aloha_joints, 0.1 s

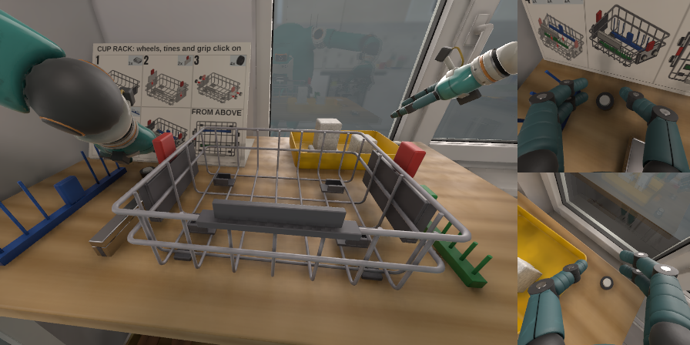R joints 32 81 -26 76 96 -33 59, 593 -555 113, 76 11 -64, 30 -93 21, 46, tips 0 -33 145, 12 30 147, -12 31 146. L joints 102 37 -116 94 -149 59 17, 625 109 51, 78 8 -62, -6 -98 -19, 45, tips 0 32 146, 12 -31 147, -12 -31 147. Torso joints 475. Base. Head -16 31. Camera 194 -25 231, 82 -24 -51, -28 -96 0
[1.787, 0.643, -2.025, 1.649, -2.598, 1.030, 0.293, 0.36, 0.000, 0.032, 0.146, 0.012, -0.031, 0.147, -0.012, -0.031, 0.147, 0.552, 1.410, -0.456, 1.330, 1.672, -0.576, 1.023, 0.36, 0.000, -0.033, 0.145, 0.012, 0.030, 0.147, -0.012, 0.031, 0.146, 0.475, 0.000, 0.000, 0.000, -0.285, 0.540]

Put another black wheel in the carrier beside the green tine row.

[1.788, 0.645, -2.024, 1.651, -2.596, 1.030, 0.293, 0.36, 0.000, 0.032, 0.146, 0.012, -0.031, 0.147, -0.012, -0.030, 0.147, 0.507, 1.314, -0.436, 1.234, 1.697, -0.510, 0.908, 0.37, 0.000, -0.033, 0.145, 0.012, 0.030, 0.147, -0.012, 0.031, 0.147, 0.475, 0.000, 0.000, 0.000, -0.285, 0.540]
